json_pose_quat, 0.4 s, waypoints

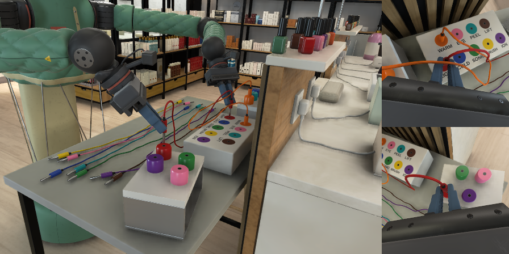R 1004 -275 176, 43 47 -77, 73 -68 0, 12. L 940 129 129, 59 -27 -76, -42 -91 0, 12. Camera 1424 -697 425, -57 72 -39, 77 63 4
{"right": {"position": [1.004, -0.275, 0.176], "rotation": [0.135, -0.862, -0.377, -0.310], "gripper": 0.012}, "left": {"position": [0.940, 0.129, 0.129], "rotation": [0.071, 0.917, -0.200, 0.337], "gripper": 0.012}}

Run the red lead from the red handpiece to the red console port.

{"right": {"position": [1.005, -0.275, 0.164], "gripper": 0.000}, "left": {"position": [0.940, 0.130, 0.117], "rotation": [0.075, 0.918, -0.199, 0.336], "gripper": 0.000}}
